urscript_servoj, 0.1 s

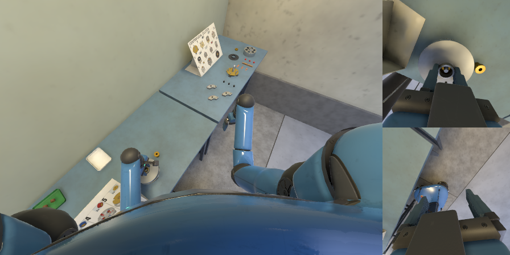R joints 15 11 104 0 -115 -15, 475 -324 179, 0 0 -100, 0 -100 0, 94. L joints -1 -16 118 0 -102 70, 332 209 96, 0 0 -100, 93 -37 0, 38. Torso joints 845. Base. Camera 97 -11 895, 50 -8 -86, -17 -99 0
servoj([0.2672, 0.1921, 1.8211, -0.0002, -2.0105, -0.2673]) # right
rq_move(0) # right
servoj([-0.0260, -0.2840, 2.0609, -0.0001, -1.7808, 1.2160]) # left
rq_move(151) # left
set_torso([0.845])
set_base([0.000, 0.000, 0.0000])

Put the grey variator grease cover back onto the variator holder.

servoj([-0.0260, -0.2835, 2.0531, 0.0000, -1.7734, 1.2160]) # left
rq_move(182) # left
set_base([0.000, 0.000, -0.0004])
